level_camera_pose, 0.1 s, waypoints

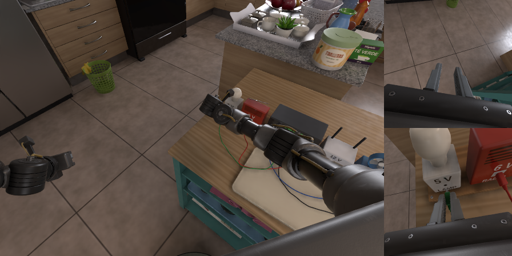R 166 651 648, 44 71 55, 78 -1 -62, 11. L -445 569 341, -25 71 66, 94 0 35, 27. Camera 712, 0 77 64, 100 0 0
R541663412544571555578499438011 L389642335475571566594500535027

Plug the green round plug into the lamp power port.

R542663413544571555578500438000
